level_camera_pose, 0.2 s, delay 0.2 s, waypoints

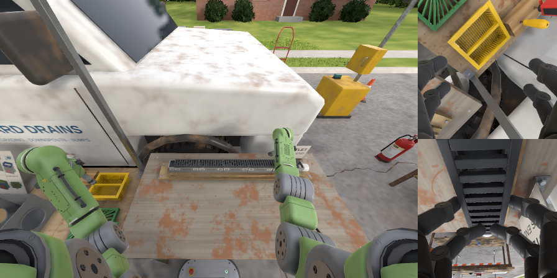R 478 699 498, 46 89 2, 0 -2 100, 50, tips 18 -36 147, 18 30 147, -18 10 142, -18 -10 142. L -567 558 324, -33 89 31, -68 -45 57, 96, tips 18 57 147, 18 -55 147, -18 -56 147, -18 57 147. Base. Head 0 45. Camera 1651, 0 71 71, 100 0 0
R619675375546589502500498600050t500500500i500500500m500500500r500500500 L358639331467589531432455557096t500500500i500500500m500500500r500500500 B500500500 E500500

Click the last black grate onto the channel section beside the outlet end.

R619675375546589499500501600036t500508499i500488497m500508503r500492503 L358639331467589531432455557097m500499500 B500499500 E501500
